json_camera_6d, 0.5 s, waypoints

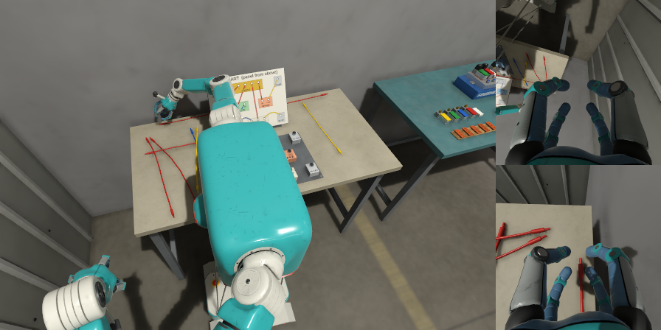R -474 -268 1472, -67 59 44, 27 -36 89, 35, tips 0 -24 123, 24 0 123, 0 24 123, -24 0 123. L -334 260 623, -32 20 93, -19 94 -27, 40, tips 0 27 123, 26 0 123, 0 -27 123, -27 0 123. Base. Camera 1075, 1 -62 -79
{"right": {"position": [-0.474, -0.268, 1.472], "rotation": [-0.689, -0.720, -0.085, 0.269, -0.363, 0.892], "gripper": 0.035, "thumb": [0.000, -0.024, 0.123], "index": [0.024, 0.000, 0.123], "middle": [0.000, 0.024, 0.123], "ring": [-0.024, 0.000, 0.123]}, "left": {"position": [-0.334, 0.260, 0.623], "rotation": [0.929, 0.262, 0.261, -0.189, 0.944, -0.272], "gripper": 0.040, "thumb": [0.000, 0.027, 0.123], "index": [0.026, 0.000, 0.123], "middle": [0.000, -0.027, 0.123], "ring": [-0.027, 0.000, 0.123]}, "base": [0.000, 0.000, 0.000]}

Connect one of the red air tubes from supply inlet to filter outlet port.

{"right": {"position": [-0.466, -0.235, 1.528], "rotation": [-0.706, -0.704, -0.074, 0.253, -0.349, 0.902], "gripper": 0.035, "thumb": [0.000, -0.024, 0.123], "index": [0.024, 0.000, 0.123], "middle": [0.000, 0.025, 0.123], "ring": [-0.024, 0.000, 0.123]}, "left": {"position": [-0.333, 0.260, 0.622], "rotation": [0.929, 0.262, 0.261, -0.189, 0.944, -0.272], "gripper": 0.040, "thumb": [0.000, 0.027, 0.123], "index": [0.026, 0.000, 0.123], "middle": [0.000, -0.027, 0.123], "ring": [-0.027, 0.000, 0.123]}, "base": [0.000, 0.000, 0.000]}
